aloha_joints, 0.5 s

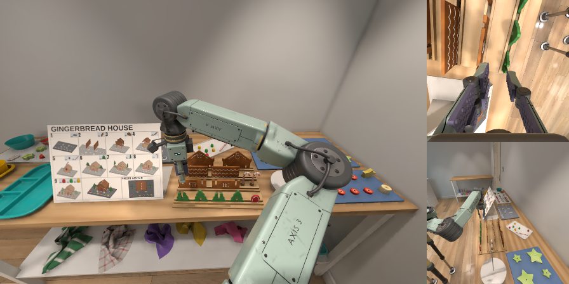R joints 73 106 -70 114 -65 102 -31, 620 -86 987, -2 1 -100, -98 22 2, 26. Torso joints 618. Base. Head -24 33. Camera 237 -36 1367, 76 -34 -55, -41 -91 0
[1.270, 1.854, -1.216, 1.984, -1.143, 1.776, -0.544, 0.22, 0.618, 0.000, 0.000, 0.000, -0.418, 0.584]

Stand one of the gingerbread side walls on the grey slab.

[1.295, 1.829, -1.308, 1.913, -1.223, 1.728, -0.457, 0.22, 0.618, 0.000, 0.000, 0.000, -0.418, 0.584]
